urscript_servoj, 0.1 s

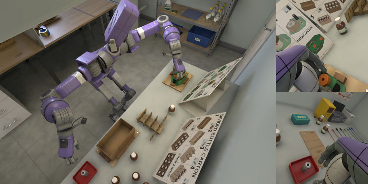R joints 138 95 -73 94 61 -93 45, 419 -620 176, 0 0 -100, 57 -82 0, 40, tips 15 20 125, 23 74 125, 6 74 125, -10 40 66. L joints 153 63 -111 113 89 -53 22, 545 196 92, 0 0 -100, -86 52 0, 32, tips 15 -23 124, 24 -70 125, 6 -70 125, -10 -40 65. Torso joints 260. Base. Camera 794 -569 935, -38 46 -81, 80 60 -3
servoj([2.4042, 1.6588, -1.2817, 1.6321, 1.0733, -1.6286, 0.7894]) # right
rq_move(150) # right
set_thumb([0.015, 0.020, 0.125]) # right
set_index([0.023, 0.074, 0.125]) # right
set_middle([0.006, 0.074, 0.125]) # right
set_ring([-0.010, 0.040, 0.066]) # right
servoj([2.6649, 1.0959, -1.9400, 1.9766, 1.5507, -0.9168, 0.3768]) # left
rq_move(170) # left
set_thumb([0.015, -0.023, 0.124]) # left
set_index([0.024, -0.070, 0.125]) # left
set_middle([0.006, -0.070, 0.125]) # left
set_ring([-0.010, -0.040, 0.065]) # left
set_torso([0.260])
set_base([0.000, 0.000, 0.0000])

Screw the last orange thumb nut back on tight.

servoj([2.4058, 1.6578, -1.2799, 1.6305, 1.0732, -1.6301, 0.7875]) # right
set_middle([0.006, 0.073, 0.125]) # right
servoj([2.6666, 1.0984, -1.9386, 1.9823, 1.5422, -0.9171, 0.3915]) # left
set_index([0.024, -0.071, 0.125]) # left
